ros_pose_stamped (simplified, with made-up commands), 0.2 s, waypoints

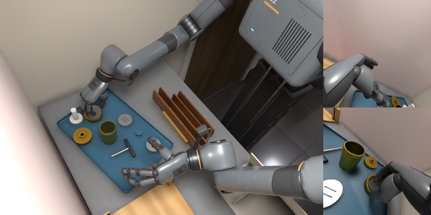R 616 -217 44, -1 0 -100, 97 25 -1, 23, tips 16 27 124, 25 66 125, 6 66 125, -13 40 67. L 586 85 198, 47 -80 -37, -86 -51 1, 96, tips 17 13 122, 29 -106 123, 6 -107 125, -13 -40 67. Base. Camera 723 312 832, -35 -45 -82, -87 47 12
right_pose: {position: {x: 0.6156, y: -0.2170, z: 0.0436}, orientation: {x: -0.613, y: -0.790, z: 0.002, w: 0.001}}
right_gripper: {position: 0.0230}
right_thumb: {thumb_x: 0.0165, thumb_y: 0.0268, thumb_z: 0.1239}
right_index: {index_x: 0.0253, index_y: 0.0664, index_z: 0.1249}
right_middle: {middle_x: 0.0056, middle_y: 0.0664, middle_z: 0.1247}
right_ring: {ring_x: -0.0131, ring_y: 0.0404, ring_z: 0.0666}
left_pose: {position: {x: 0.5855, y: 0.0855, z: 0.1977}, orientation: {x: 0.721, y: -0.408, z: 0.486, w: 0.280}}
left_gripper: {position: 0.0960}
left_thumb: {thumb_x: 0.0168, thumb_y: 0.0129, thumb_z: 0.1219}
left_index: {index_x: 0.0291, index_y: -0.1060, index_z: 0.1235}
left_middle: {middle_x: 0.0056, middle_y: -0.1069, middle_z: 0.1246}
left_ring: {ring_x: -0.0131, ring_y: -0.0403, ring_z: 0.0669}
base: {forward: 0.0000, left: 0.0000, turn_left: 0.000}

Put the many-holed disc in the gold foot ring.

right_pose: {position: {x: 0.6135, y: -0.2171, z: 0.0464}, orientation: {x: -0.614, y: -0.790, z: 0.002, w: 0.001}}
right_gripper: {position: 0.0203}
right_thumb: {thumb_x: 0.0165, thumb_y: 0.0289, thumb_z: 0.1239}
right_index: {index_x: 0.0253, index_y: 0.0644, index_z: 0.1249}
right_middle: {middle_x: 0.0056, middle_y: 0.0654, middle_z: 0.1247}
right_ring: {ring_x: -0.0132, ring_y: 0.0399, ring_z: 0.0672}
left_pose: {position: {x: 0.5857, y: 0.0855, z: 0.1976}, orientation: {x: 0.720, y: -0.408, z: 0.486, w: 0.280}}
left_thumb: {thumb_x: 0.0168, thumb_y: 0.0126, thumb_z: 0.1220}
left_ring: {ring_x: -0.0130, ring_y: -0.0403, ring_z: 0.0668}
base: {forward: -0.0002, left: 0.0000, turn_left: 0.000}
